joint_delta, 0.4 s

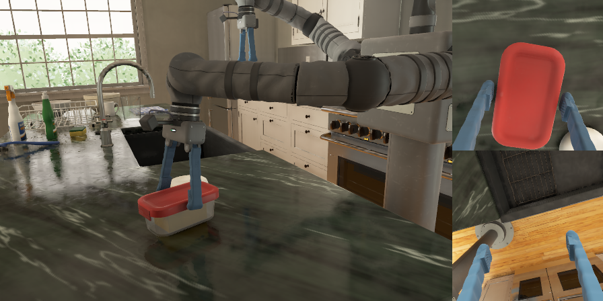R joints 10 116 14 96 -115 140 138, 351 -531 342, 0 0 -100, 0 -100 0, 124. L joints 88 10 -82 46 -141 108 25, 735 131 66, 16 7 -98, 42 -91 0, 110. Camera 807 830 343, -24 -94 -26, -96 26 -4

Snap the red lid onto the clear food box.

R501500500500500500500500 L519505495512504521496514
